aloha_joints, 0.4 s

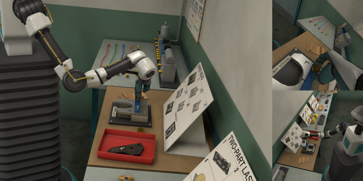R joints 22 30 90 62 -94 -58, 480 -315 78, 0 -1 -100, 41 91 -1, 21, tips 14 29 124, 24 66 125, 6 65 124, -10 40 64, -21 39 57. Torso joints 435. Base. Camera -197 -1526 764, 43 80 -42, 89 -44 9
[0.378, 0.515, 1.572, 1.086, -1.633, -1.016, 0.22, 0.014, 0.029, 0.124, 0.024, 0.066, 0.125, 0.006, 0.065, 0.124, -0.010, 0.040, 0.064, -0.021, 0.039, 0.057, 0.435, 0.000, 0.000, 0.000]

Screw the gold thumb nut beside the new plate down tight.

[0.149, 0.405, 1.874, 0.509, -1.357, -0.114, 0.06, 0.017, 0.047, 0.119, 0.022, 0.056, 0.123, 0.006, 0.056, 0.121, -0.010, 0.040, 0.059, -0.020, 0.040, 0.054, 0.435, 0.000, 0.000, 0.001]
